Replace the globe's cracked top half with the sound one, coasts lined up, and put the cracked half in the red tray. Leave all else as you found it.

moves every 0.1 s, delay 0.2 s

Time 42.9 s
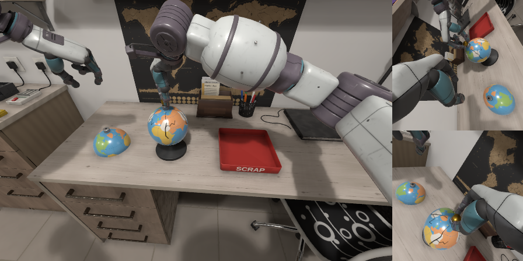C540 R470568378500600500462500592011t521535653i523577655m509554586e590549334 L410553376484590540407500464026t521474653i522410654m509446593e355566265

Rt497518497i506485496
Rt497519497i504484495
Rt499519498i502483496m500500501
Rt501519498
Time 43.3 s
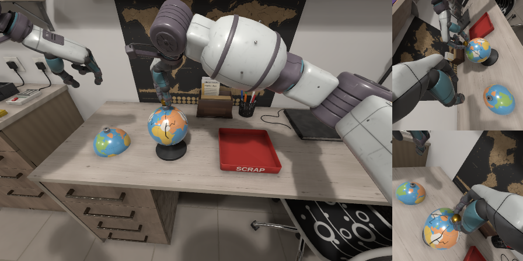C540 R470568378500600500462500592008t514537654i531575655m509554587e590548334 L410553376484590540407500464026t521474653i522410654m509446593e355566265

Rt496504500i503497500
Rt495501500i504501500
Rt496499500i505502500
Rt500497500i501505500
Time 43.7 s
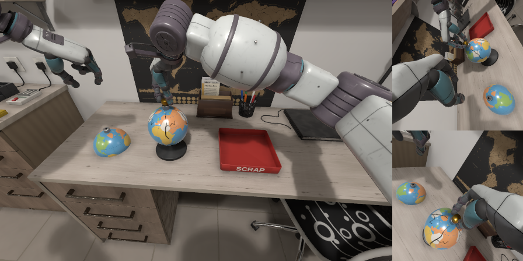C540 R470568378500600500462500592000t505542654i538570655m509554587e590548334 L410553376484590540407500464026t521474653i522410654m509446593e355566266

Rt507492500i493508500
Rt515490500i486510500
Rt517491499i483507499
Rt513497499i489501499
